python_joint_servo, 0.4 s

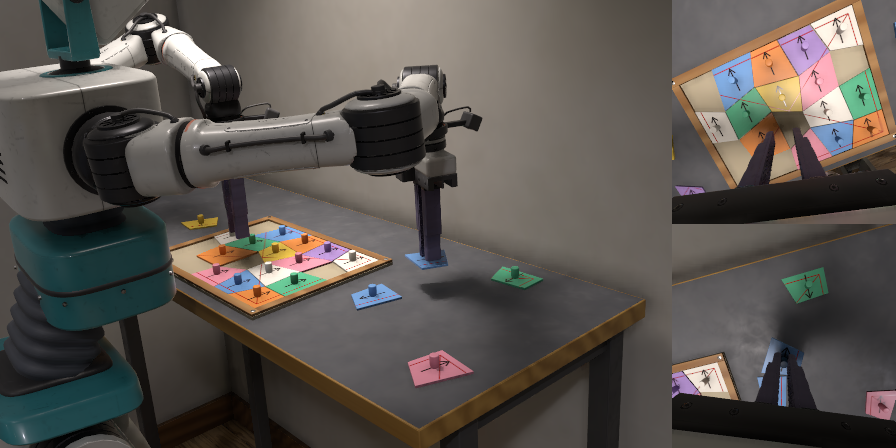R joints 96 48 -95 94 -86 89 -116, 496 -254 67, 1 0 -100, -30 -95 0, 12. L joints 109 27 -104 124 -79 76 -96, 321 70 70, 0 -1 -100, -17 -99 1, 32. Torso joints 331. Base. Camera -228 -1142 515, 50 80 -33, 83 -55 -8
right.servo_j([1.679, 0.832, -1.656, 1.642, -1.503, 1.557, -2.026])
right.gripper.move(0.012)
left.servo_j([1.903, 0.475, -1.810, 2.171, -1.372, 1.332, -1.677])
left.gripper.move(0.032)
torso.move(0.331)
base.move(0.000, 0.000, 0.000)

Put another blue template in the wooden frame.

right.servo_j([1.700, 0.676, -1.655, 1.861, -1.477, 1.535, -1.968])
right.gripper.move(0.000)
left.servo_j([1.953, 0.835, -1.876, 2.348, -1.405, 1.383, -1.873])
torso.move(0.329)
